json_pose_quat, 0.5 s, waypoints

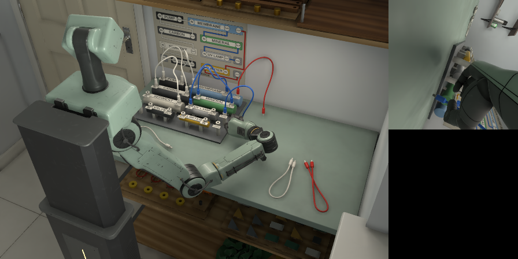R 697 -160 54, 92 25 -31, -26 96 0, 10, tips 22 36 129, 24 77 130, 8 52 90, -13 49 80. Base. Camera -666 -654 1249, 67 36 -65, 44 -90 -4
{"arm": {"position": [0.697, -0.160, 0.054], "rotation": [0.582, -0.107, 0.802, 0.078], "gripper": 0.010, "thumb": [0.022, 0.036, 0.129], "index": [0.024, 0.077, 0.130], "middle": [0.008, 0.052, 0.090], "ring": [-0.013, 0.049, 0.080]}, "base": [0.000, 0.000, 0.000]}

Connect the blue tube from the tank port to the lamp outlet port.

{"arm": {"position": [0.699, -0.160, 0.052], "rotation": [0.583, -0.108, 0.801, 0.079], "index": [0.024, 0.078, 0.131], "middle": [0.008, 0.052, 0.089]}}
